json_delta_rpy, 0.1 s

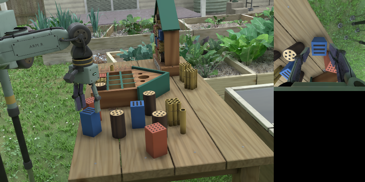R 527 -288 106, 0 0 -100, -82 57 1, 60. Base. Camera 638 -1190 505, 6 93 -37, 99 -9 -7

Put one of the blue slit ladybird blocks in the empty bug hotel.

{"arm": {"position": {"x": 0.7, "y": 0.4, "z": -4.1}}}
